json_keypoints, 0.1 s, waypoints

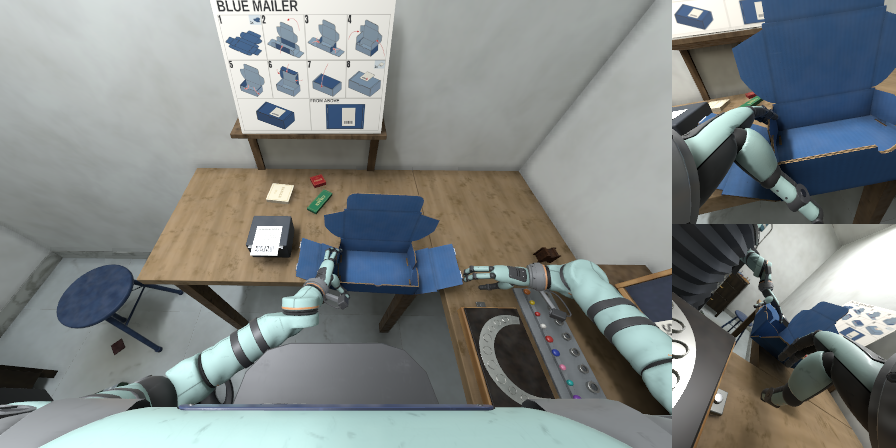R 334 -376 51, 14 45 -88, 26 84 47, 45, tips 13 11 105, 18 68 105, 3 68 105. L 367 -25 40, 24 -60 -76, -97 -18 -16, 81, tips 12 27 94, 19 -103 95, 3 -108 94. Base. Head 0 52. Camera 81 -2 661, 59 0 -80, 0 -100 0
{"right": {"points": [316.8, -430.1, 157.1, 325.0, -403.3, 36.1, 342.1, -349.0, 66.4], "thumb": [12.8, 10.9, 104.7], "index": [17.9, 68.0, 105.3], "middle": [3.5, 68.0, 105.4]}, "left": {"points": [338.4, 47.4, 131.2, 318.5, -33.7, 31.5, 416.0, -15.6, 48.0], "thumb": [12.3, 26.6, 94.2], "index": [19.0, -103.1, 94.9], "middle": [2.7, -108.0, 93.9]}, "base": [0.0, 0.0, 0.000], "head": [0.001, 0.906]}

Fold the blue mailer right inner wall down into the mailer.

{"right": {"points": [317.8, -426.7, 157.3, 326.1, -400.9, 36.1, 343.3, -346.7, 65.8], "thumb": [13.0, 10.6, 104.7], "index": [17.9, 67.5, 105.5], "middle": [3.5, 67.1, 105.0]}, "left": {"points": [340.2, 47.9, 130.5, 318.8, -33.4, 31.2, 416.7, -15.8, 46.7], "thumb": [12.4, 26.7, 94.1], "index": [18.2, -102.6, 94.6], "middle": [3.4, -105.8, 94.6]}, "base": [0.0, 0.1, 0.000], "head": [-0.004, 0.907]}
